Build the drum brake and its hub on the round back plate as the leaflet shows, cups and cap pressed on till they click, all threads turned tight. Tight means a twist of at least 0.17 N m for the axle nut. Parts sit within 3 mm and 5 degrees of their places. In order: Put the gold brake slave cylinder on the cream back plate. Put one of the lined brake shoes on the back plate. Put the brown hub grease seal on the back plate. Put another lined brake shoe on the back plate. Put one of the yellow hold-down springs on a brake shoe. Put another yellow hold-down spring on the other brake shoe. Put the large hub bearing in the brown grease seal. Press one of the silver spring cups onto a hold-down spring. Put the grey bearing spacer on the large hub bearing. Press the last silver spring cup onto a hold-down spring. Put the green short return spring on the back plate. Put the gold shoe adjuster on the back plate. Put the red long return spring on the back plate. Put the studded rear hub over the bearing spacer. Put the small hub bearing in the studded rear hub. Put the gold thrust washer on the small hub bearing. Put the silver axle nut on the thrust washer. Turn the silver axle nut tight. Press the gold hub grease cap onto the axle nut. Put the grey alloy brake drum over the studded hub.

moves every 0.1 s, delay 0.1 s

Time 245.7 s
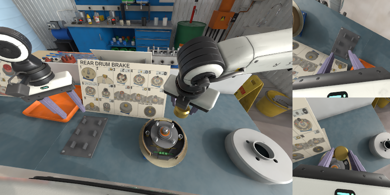C547 R537577308524591533581500441060e594502281 L424584308500600500412500453060e368529259 E506547

R465509469
R476520479 L500501500
R489527490
R497523497
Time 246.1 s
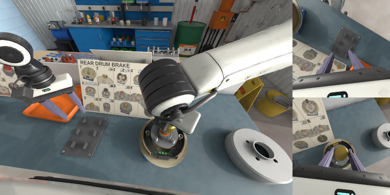C547 R522581296525591533581500441060e578501287 L424586308501600501413501451060e368530258 E506547

R499515499
R500508499
R500503500
hold
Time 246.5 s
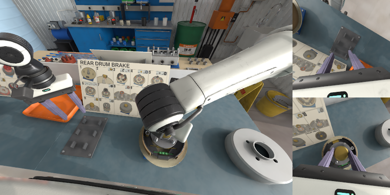C547 R521588295524591533581500442060e575505289 L424586308500600501413501451060e368530258 E506547

hold
hold
R500501501
R500502501
R500503500
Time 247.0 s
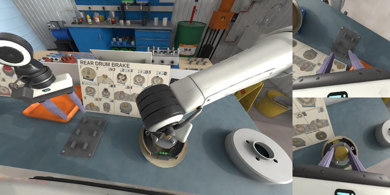C547 R521589295524591533581500441060e576506289 L424586308500600501413501451060e368530258 E506547

R500504500
R500505500
R500505500
R499504500
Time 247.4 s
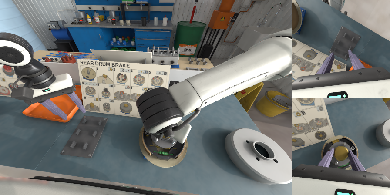C547 R522591295524591533581500441060e575507289 L424586308500600501413501451060e368530258 E506547

R499504500
R500505500
R500505500
R500505500
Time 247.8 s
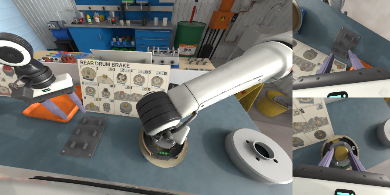C547 R521593295524591533581500441060e575508290 L424586308500600501413501451060e368530258 E506547

R500507500
R500509500
R500510500
hold
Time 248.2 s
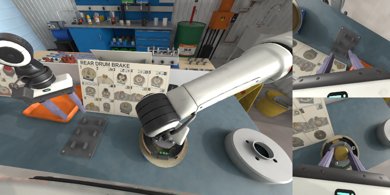C547 R521593295524591534581500441060e574508291 L424586308500600501413501451060e368530258 E506547

R500500500
hold
hold
hold
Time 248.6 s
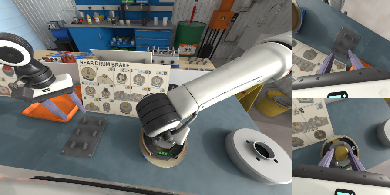C547 R521593295524591533581500442060e574508290 L424586308500600500413501451060e368530258 E506547

hold
hold
R500499500
R500498500
R500497500
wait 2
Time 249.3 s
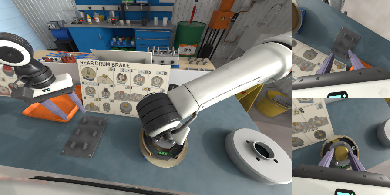C547 R521593295524591533581500442060e575508290 L424586308500600500413501451060e368530258 E506547

R500500500
hold
hold
hold
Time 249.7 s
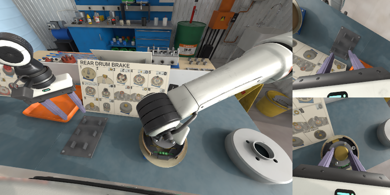C547 R521593295524591533581500442060e575508290 L424586308500600501413501451060e368530258 E506547

hold
hold
hold
hold
R500500500500500500510
R500500500500500500509
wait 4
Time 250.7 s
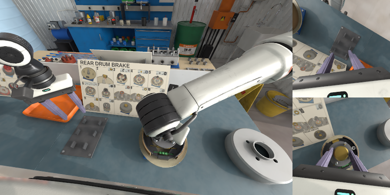C547 R521593295524591533581500442069e574508290 L424586308500600501413501451060e368530258 E506547

R500499500
R500492500
R501484500499501500500
R507476498498504501500
R515472497498507502527
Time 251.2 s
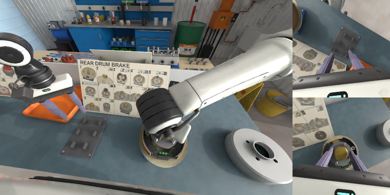C547 R522590295524591533581500441069e576506289 L424586308500600501413501451060e368530258 E506547

R531477495497510503500
R544484493496513503500
R550491492496514503500
R552497492496513503500
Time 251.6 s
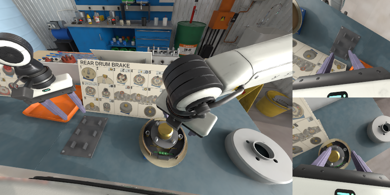C547 R534580293524594525571500430094e592503282 L424586308501600501413501451060e368530258 E506547

R552501492496513503500e554510463
R551503492497514504500e550513458
R551504492497514504500e546516454
R551505492497513503500
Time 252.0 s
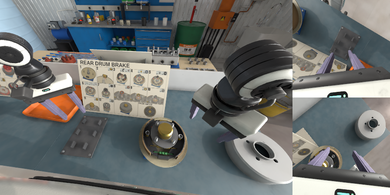C547 R557579290522596515556501417096e616508266 L424585308501600501413501451060e368530258 E506547

R551506493498513503500
R551507493498513504500
R551507492498514504500
R551507493498514504500
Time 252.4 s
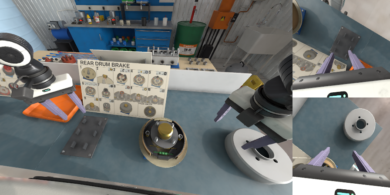C547 R579582286517598508538500408096e632518243 L424586308501600501413501451060e368530258 E506547

R550508493498513504500
R550509494499513504500
R549511494499514504500
R549514494499514504500
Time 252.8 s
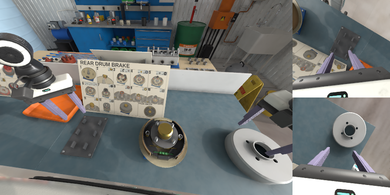C547 R601586283510599502519500402096e638528221 L424586308501600501413501451060e368530258 E506547

R547518494500513504500
R543521495500512504500
R532525496500511504500
R520525498500509503500
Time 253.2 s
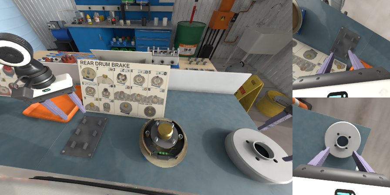C547 R622593280503600500498500400096e637533208 L424586308501600501413501451060e368530258 E506547

R510520500501505501500
R503514500501502500500e499504498
R500507500
hold
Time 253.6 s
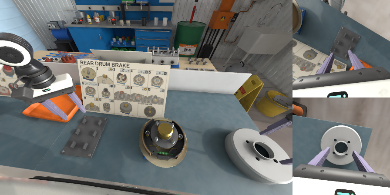C547 R627602280499600500490500401096e637534205 L424585308500600501413501451060e368530258 E506547

R500500501
hold
hold
R499501500
R500506500
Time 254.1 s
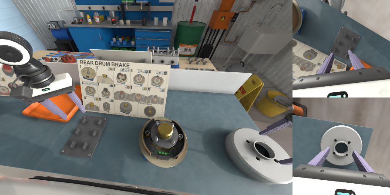C547 R628602280500600500490500401096e637534205 L424585308500600501413501451060e368530258 E506547

R500512500
R500518500500501499500
R501522500
R500519500500500500500
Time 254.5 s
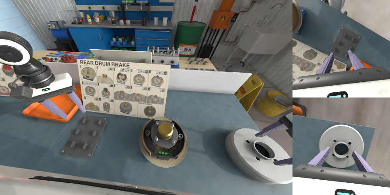C547 R627609280500600500489500401096e637534206 L424585308500600501413501451060e368530258 E506547

R500513500
R501507500
hold
R500500500
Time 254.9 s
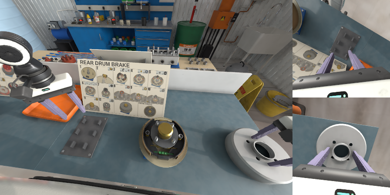C547 R628614280500600500489500401096e637534207 L424585308500600501413501451060e368530258 E506547

R500500500500500500460
R500500500500500500460
R500500500500500500460
R500500500500500500460
R500500500500500500490
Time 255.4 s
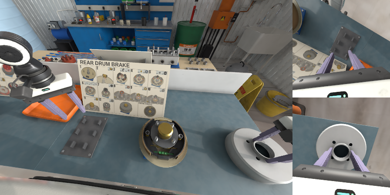C547 R628614280500600500489500401074e637534206 L424585308500600501413501451060e368530258 E506547

R500500500500500500490
R500499500500500500490
R500495500
R500490500
R499483501
R498476502
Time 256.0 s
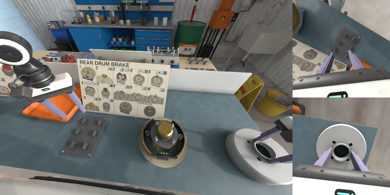C547 R627613279500600499489499401074e636534206 L423585308500600500413500451060e367530258 E506547

R495470502
R491461502
R483456503
R475457503
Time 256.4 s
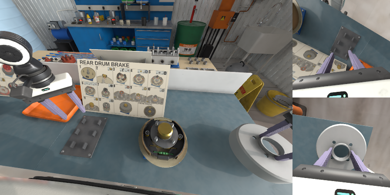C547 R625600280500600499489499401074e636533206 L423585308500600500413500451060e367530258 E506547

R466460504
R460463506501500500500
R455467506
R452470506e499485529
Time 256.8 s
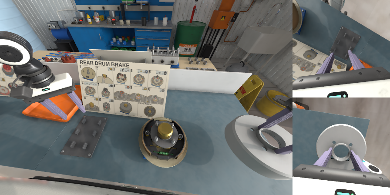C547 R610585282501600500488500401074e637531212 L423585308500600500413500451060e367530258 E506547

R451473506e498480533
R450476507e496477536
R449479507e492476540
R448480507500500501500e489475541
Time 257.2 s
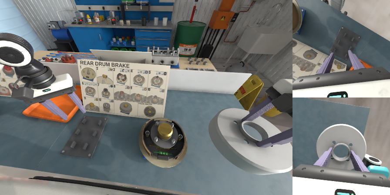C547 R588576285501600500488500401074e637524227 L423586308500600500413500451060e367530258 E506547

R448482506e484475542
R447483507e480474543
R447483507e475474543
R447483508e471474541
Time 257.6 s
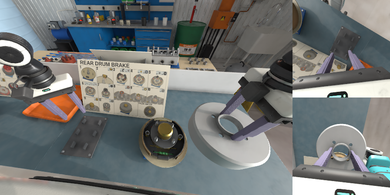C547 R566570287501600499487499401074e630513246 L423586308500600501413500451060e367530258 E506547

R447484507e467475539
R447484507e463477537
R446486508e460480535
R446489508e457482532
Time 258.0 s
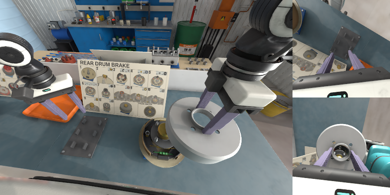C547 R543565290501600499488499401074e615503263 L424586308500600500413500451060e367530258 E506547

R447497507e456486529
R452506506e459493525
R469519505e473503518
R487530503500501501500e489511512
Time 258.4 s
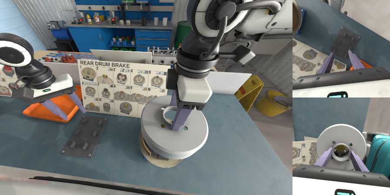C547 R522568293501600500488500401074e597497277 L424586308500600500413501451060e368530258 E506547

R499531501500501500500e497513508
R501525500e499512506
R500516500e500508504
R500508500e500504502
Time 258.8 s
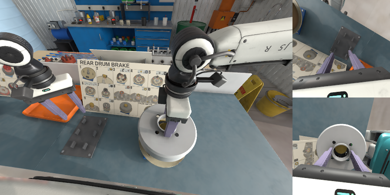C547 R520582293501600500487500401074e593503281 L424585308500600500413501451060e368530258 E506547

R501502500e500500500
R500498500
hold
hold
R500495499
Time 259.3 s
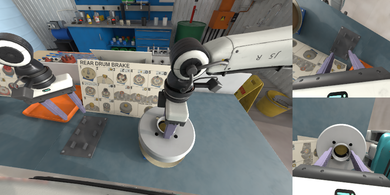C547 R520584293501600500487500401074e593505282 L424586308500600500413501451060e368530258 E506547

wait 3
R500496500
hold
R500498499
R500500499
R500501499
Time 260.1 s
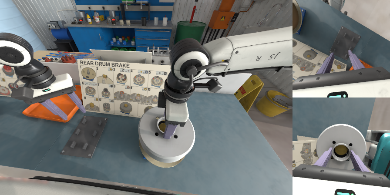C547 R520585293500600500487500401074e593505282 L424586308500600500413501451060e368530258 E506547

R500500500
R500500500
R500500499
R500501499
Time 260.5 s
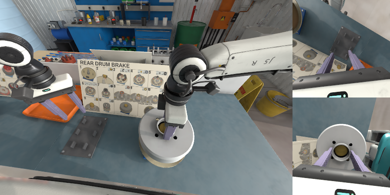C547 R520587293501600500487500401074e593506283 L424586308500600500413501451060e368530258 E506547

R500500499
R500500500
R499500500
R499501499
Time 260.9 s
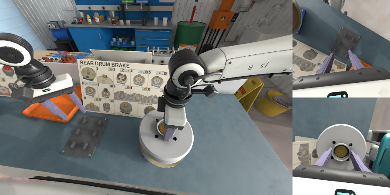C547 R520590293501600500487500401074e593507283 L424586308500600500413501451060e368530258 E506547

R500501499
R501500499
R500500500
R500500500
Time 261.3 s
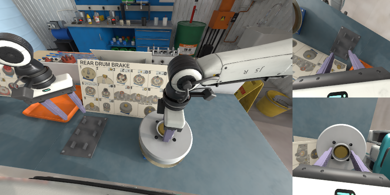C547 R520592293501600500487500401074e593508284 L424586308500600500413501451060e368530258 E506547

R500500500
R500500499
R499501499
R499501499
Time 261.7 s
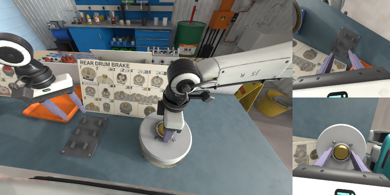C547 R521595293501600500487500401074e593510284 L424586308500600500413501451060e368530258 E506547

R500500500
R500500500
R500500499
R500500499
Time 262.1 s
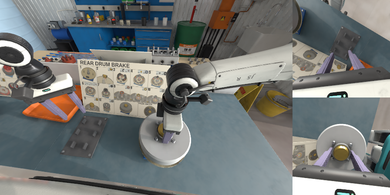C547 R520597293501600500487500401074e592511285 L424586308500600500413501451060e368530258 E506547

R500500500
R499500500
R499501499
R500502499
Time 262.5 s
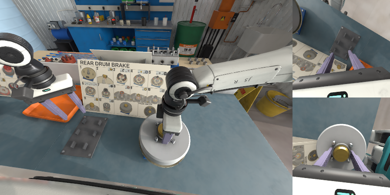C547 R520599293501600500487500401074e592512285 L424586308500600501413501451060e368530258 E506547

R500495500
hold
hold
hold
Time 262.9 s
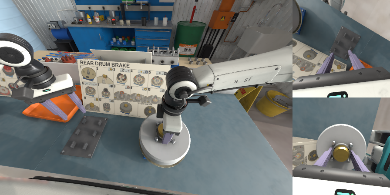C547 R520599293501600500487500401074e592512285 L424586308500600500413501451060e368530258 E506547

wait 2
R499495499500500500514
R499500499
hold
R500500499
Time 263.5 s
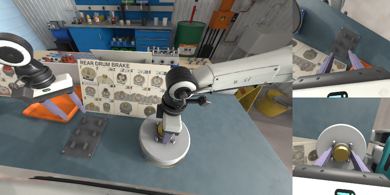C547 R520599294500600500487500401086e592512286 L424586308500600501413501451060e368530258 E506547

hold
R501497499
R501490499
R502480500
R505471500500500500540
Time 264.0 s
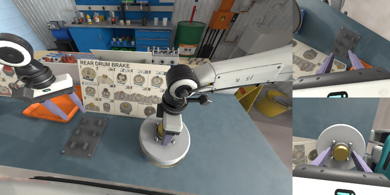C547 R520597293500600500487500401088e592511285 L424586308500600501413501451060e368530258 E506547

R514464499
R526461498
R536464497
R543470497e537493468
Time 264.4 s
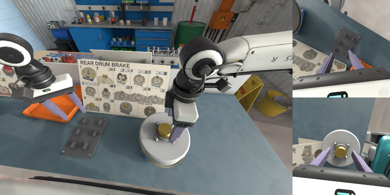C547 R527582293500600500487500401098e600505279 L424586308501600501413501451060e368530258 E506547

R547476497e538498465
R549481496e537504463
R551485496e535509462
R552488496e532512461
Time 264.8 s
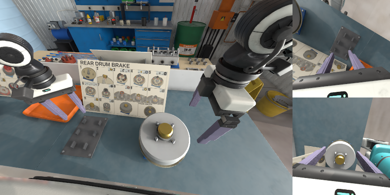C547 R547570292499600500487500401128e617505263 L424586308501600501413501451060e368530258 E506547

R548494497
R541501498
R528506499
R515510499
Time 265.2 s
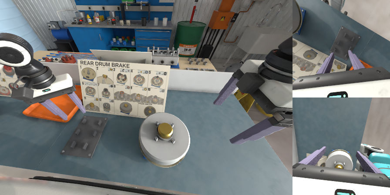C547 R567567290499600500487500401128e628511248 L424586308501600501413501451060e368530258 E506547

R506509499
R502505500500500500500
hold
hold
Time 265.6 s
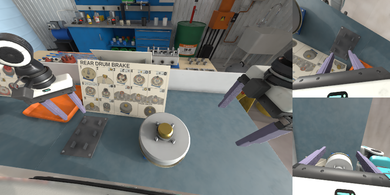C547 R571571290500600500487500401128e631514245 L424586308501600501413501451060e368530258 E506547

hold
hold
hold
hold
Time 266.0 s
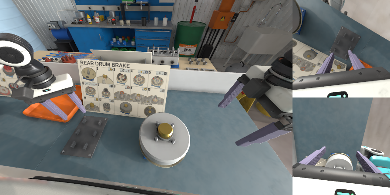C547 R571571290500600500487500401128e631514245 L424586308500600501413501451060e368530258 E506547

hold
hold
hold
hold
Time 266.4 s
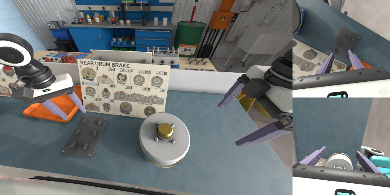C547 R571571290500600500487500401128e631514245 L424586308500600501413501451060e368530258 E506547

done
